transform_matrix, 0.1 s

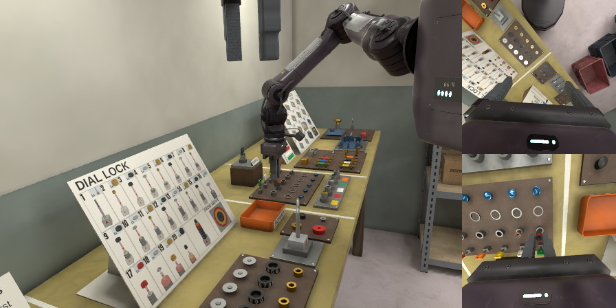R 212 -595 72, 0 0 -100, 69 72 0, 14. L 513 -6 476, 0 0 -100, 0 100 0, 110. Base. Camera 674 413 471, -28 -92 -27, -95 31 -6
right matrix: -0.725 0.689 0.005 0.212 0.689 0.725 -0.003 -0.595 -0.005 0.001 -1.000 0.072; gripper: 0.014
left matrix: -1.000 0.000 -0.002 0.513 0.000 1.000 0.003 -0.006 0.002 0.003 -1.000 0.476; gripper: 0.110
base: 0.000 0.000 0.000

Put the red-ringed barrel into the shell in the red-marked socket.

right matrix: -0.725 0.689 0.005 0.184 0.689 0.725 -0.001 -0.581 -0.004 0.003 -1.000 0.090; gripper: 0.000
left matrix: -1.000 0.000 0.000 0.512 0.000 1.000 0.001 -0.006 0.000 0.001 -1.000 0.476
